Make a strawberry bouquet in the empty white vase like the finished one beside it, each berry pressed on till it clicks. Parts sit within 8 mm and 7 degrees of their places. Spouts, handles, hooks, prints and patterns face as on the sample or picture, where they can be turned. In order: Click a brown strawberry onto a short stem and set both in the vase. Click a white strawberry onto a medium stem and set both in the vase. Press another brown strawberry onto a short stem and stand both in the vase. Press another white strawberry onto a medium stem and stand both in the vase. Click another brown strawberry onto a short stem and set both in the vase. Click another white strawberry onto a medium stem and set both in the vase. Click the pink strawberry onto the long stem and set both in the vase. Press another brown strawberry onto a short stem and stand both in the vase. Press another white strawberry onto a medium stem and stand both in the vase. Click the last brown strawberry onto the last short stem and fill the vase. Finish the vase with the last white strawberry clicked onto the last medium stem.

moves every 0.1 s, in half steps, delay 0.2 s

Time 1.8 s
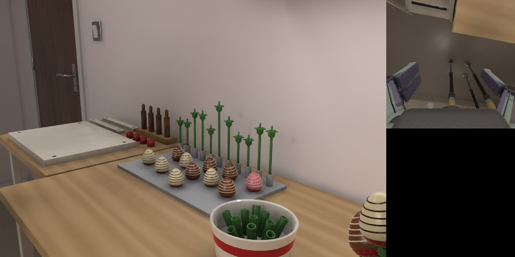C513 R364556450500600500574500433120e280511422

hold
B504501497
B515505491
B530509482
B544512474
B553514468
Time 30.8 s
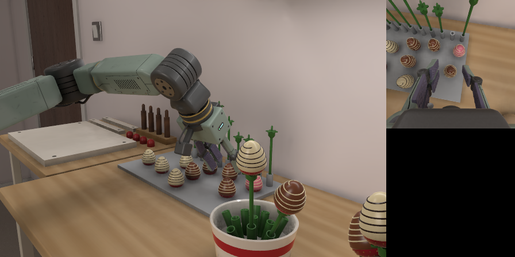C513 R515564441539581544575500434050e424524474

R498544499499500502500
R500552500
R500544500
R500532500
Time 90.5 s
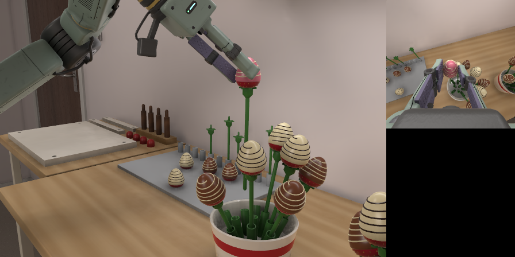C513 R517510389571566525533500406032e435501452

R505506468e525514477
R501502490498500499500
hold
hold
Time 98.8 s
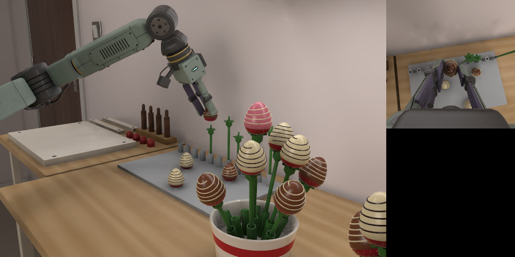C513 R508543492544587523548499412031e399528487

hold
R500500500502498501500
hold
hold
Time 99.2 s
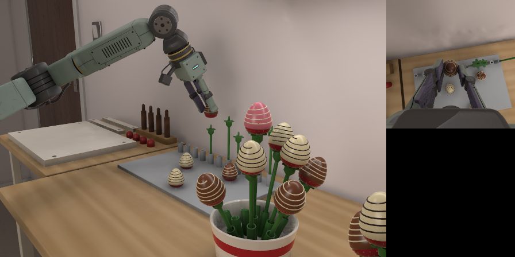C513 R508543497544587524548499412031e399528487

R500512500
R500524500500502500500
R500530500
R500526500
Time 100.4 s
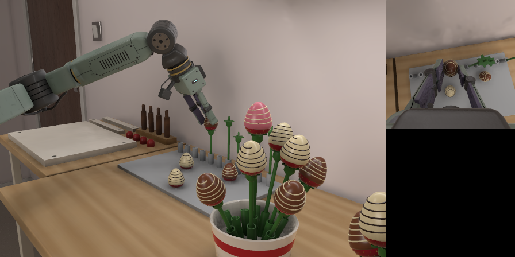C513 R508552497545586525548500412031e397533488

hold
hold
R503508505e511504498
R503484505
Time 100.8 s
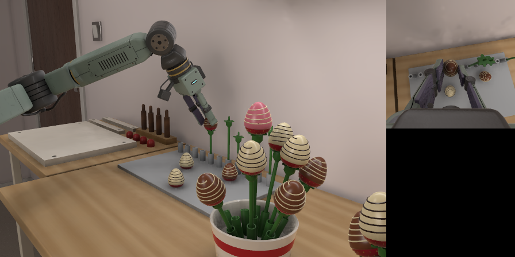C513 R508552497546585525548500412031e396533489

R505458504
R501434498
R497440495501500498500
R495454490501502496500
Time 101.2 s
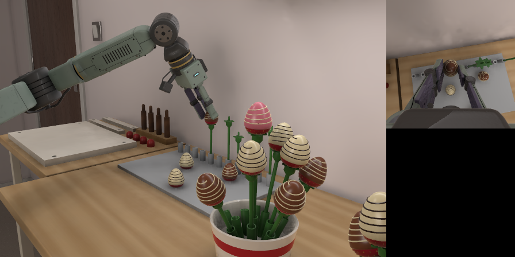C513 R508546497544587524548500412031e399531487

R485466470500506494500
R473476449498508493500
R466480433496510494500
R464480420493512496500e477506507
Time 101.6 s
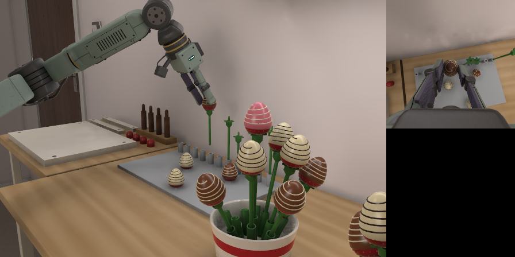C513 R506536493547585523546499411031e398525487

R468474415492514497500e490504503
R471472412491514501500
R476472409489516502500
R481472411487516502500
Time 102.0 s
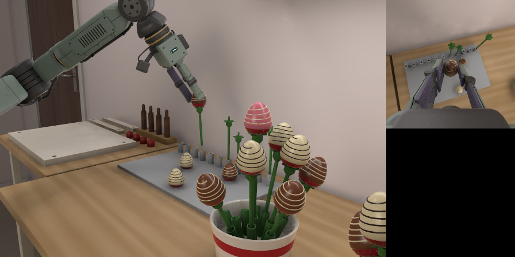C513 R498531476552584515538494408031e392526488

R489476414487516502500
R496480412487518502500
R505486417487518502500
R512490420487518502500
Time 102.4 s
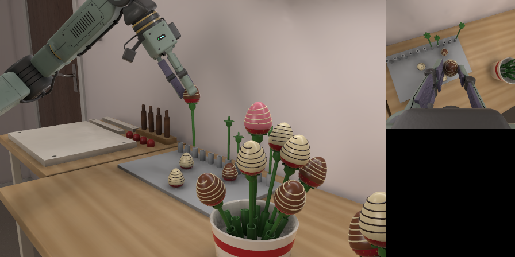C513 R495526456552586502527486405031e394524487

R521498420487518502500
R528502423485518501500
R536508426485520501500
R541512429485520499500
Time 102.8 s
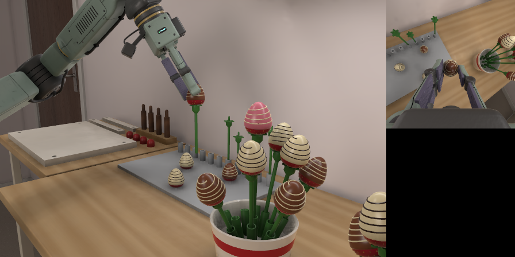C513 R498524439549586487514477404031e402523485

R546514433486518497500
R551516437486518497500
R555518443488518498500
R558518448490516499500
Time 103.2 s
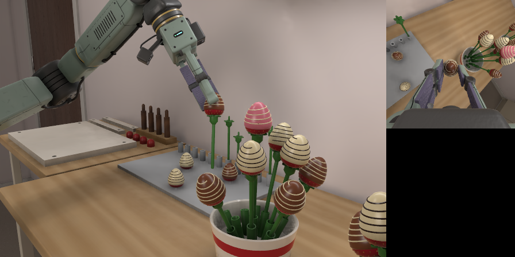C513 R507527424546583470500466406031e414527481

R555514455490516499500
R553512463491514501500
R546512471493512502500
R537510479496508501500
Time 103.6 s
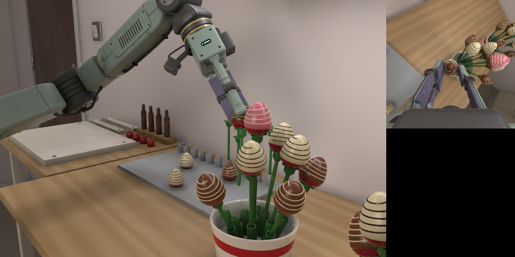C513 R520530413542581458488459410031e426531474

R520504490498504499500
hold
hold
hold
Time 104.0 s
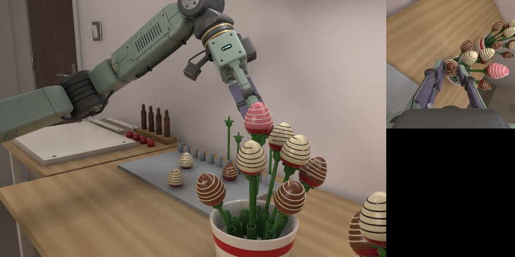C513 R526532409538580453484456412031e433532469

hold
R499506497
R497514495499500497500
R498518493
R496520492
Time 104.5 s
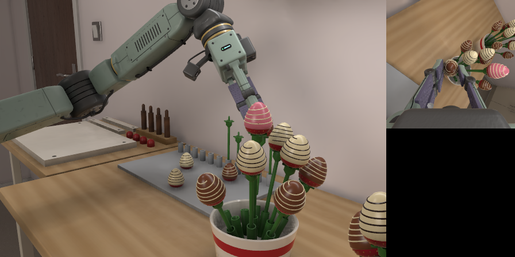C513 R526532409538580454484456412031e433532469

R496524488e499522504
R496528486
R496530486
R498528489
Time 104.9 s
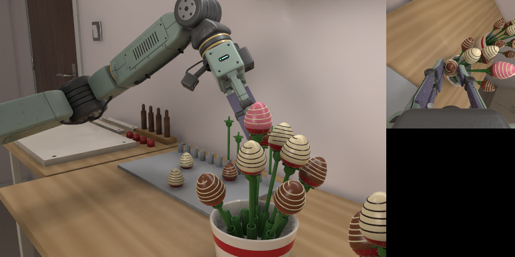C513 R525537407540579453483456412031e432536470

R497522490
R498516493
hold
hold
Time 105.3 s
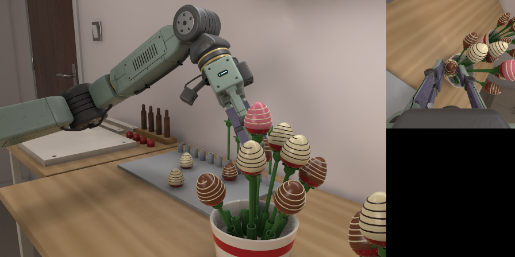C513 R525543404539579453483456412031e432540471

hold
R500500500500500500519
hold
hold
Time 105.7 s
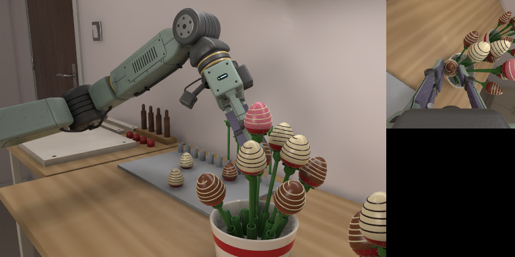C513 R525544404539579453483456412031e432540471

hold
hold
hold
R489500502502496501500
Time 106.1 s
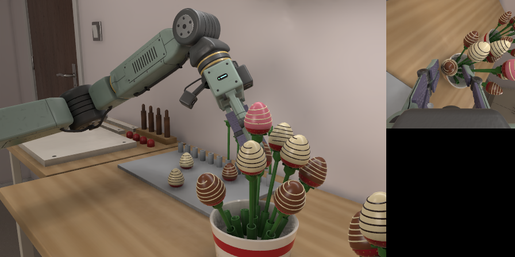C513 R525544404539579453483456412050e432540471

R472500507504490499500
R458500519509484499500
R451502534511480498500
R450508548513476498500
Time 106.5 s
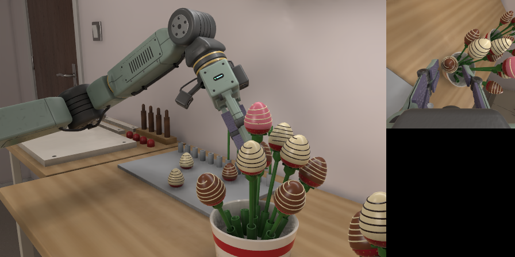C513 R522544404541580456486457411050e430540473

R453514564513472498500
R455518578515468499500
R460520588517466499500e437492529
R463524595517466499500
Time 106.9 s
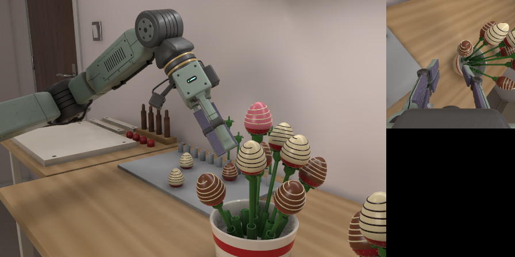C513 R511546414549582472502466406050e418537481

R468528601517466499500
R468528605517466499500
R470526606518466498500
R473528605518468498500e447504514
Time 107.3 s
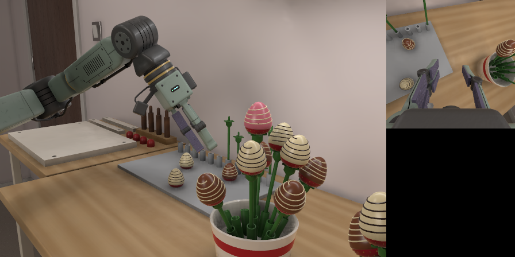C513 R503551435555583496527478406050e403536487

R475528604517468499500
R477528604517466499500
R479526599516466497500
R481524593516468497500
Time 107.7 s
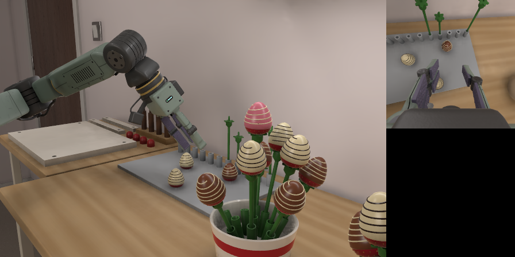C513 R497558461554581523551490415050e388536490

R484522585515470499500
R487518570513474498500e491504501
R490516556511480499500e496504501
R492510537506486500500
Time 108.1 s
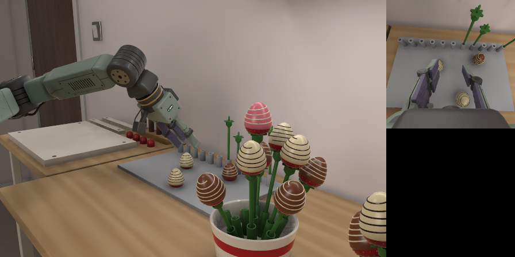C513 R493563480547577543570498428050e383536491

R496502518
hold
hold
hold
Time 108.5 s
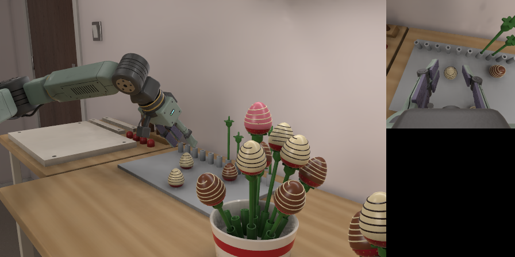C513 R491564487544575550576500434050e383536491

hold
R501522498
R501544498503500499500
R500552500
R500546500500500500500
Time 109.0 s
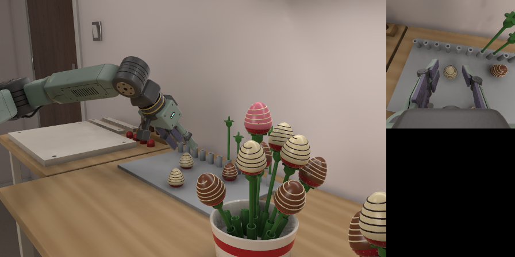C513 R491568487544575550575500434050e383536491

R500534500
R500518500500500500477
R500510500
hold
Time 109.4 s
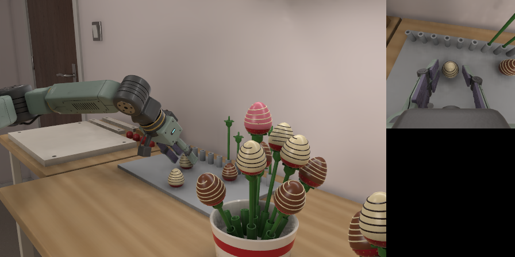C513 R492576487544574551575500434050e382541492

hold
hold
R504478499e504494499
R509454499e516484497
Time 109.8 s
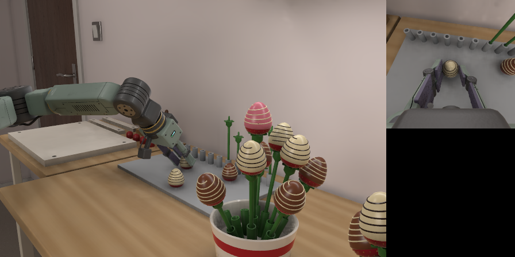C513 R492577487544574551575500434034e382541492

R516434497
R524424498
R531418496500500500494
R537412496
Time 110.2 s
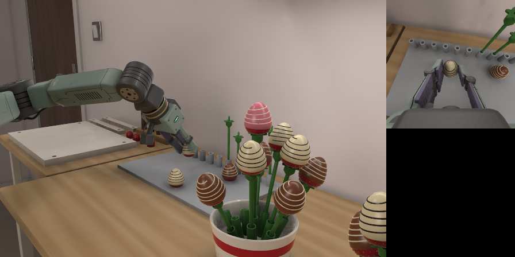C513 R494566486544574551575500434032e385538491

R540414495e546454482
R544418494e549462481
R547426493
R549436493
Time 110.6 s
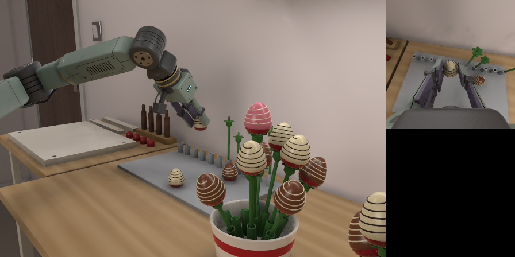C513 R502548485544574551576500434032e394527488

R549454493
R549468491
R543490491
R536500493
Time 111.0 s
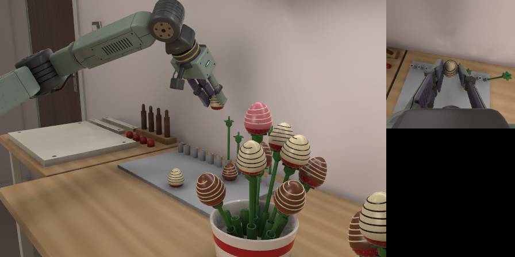C513 R514535483543575551576500435032e407518482

R520502496
R507500498
hold
hold
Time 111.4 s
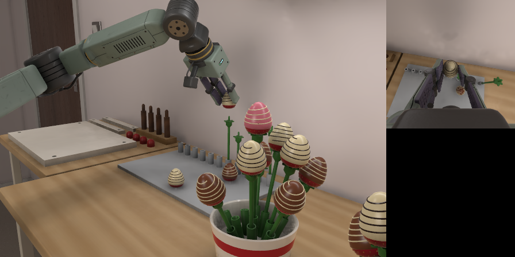C513 R519535482544574551576500434032e411518479

R500514500498500499500
R498526499
R497530501
R499526502
R500524500
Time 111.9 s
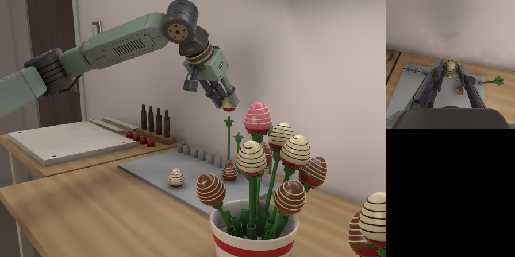C513 R519538482544574550575500434032e411519480

R501522498e501518504
R500522500
R500522500
R500528500
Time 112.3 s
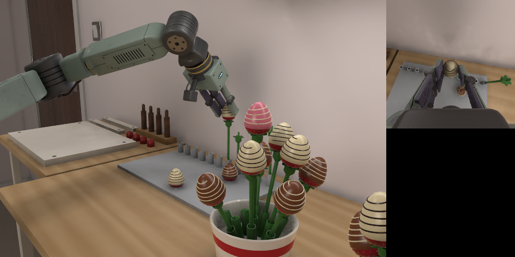C513 R519543483544574551576500434032e410523482

R502532501
R503532503
hold
hold
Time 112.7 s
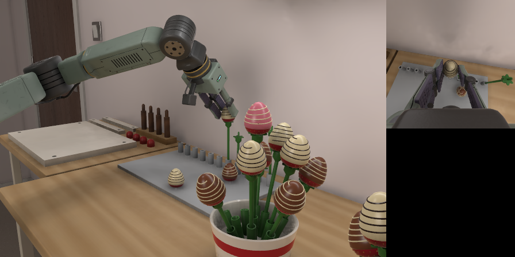C513 R519544482546572552576499434032e410523482

R505506504
R505480504
R505450504
R500426500
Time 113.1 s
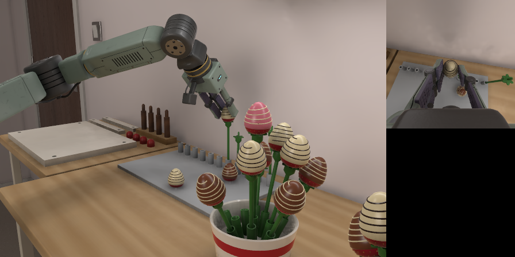C513 R519543482544574551576500434032e410523482

R493430489499504496500
R486442478499510496500e485484501
R474448457497516495500e477490507
R464452437497520495500e471492509
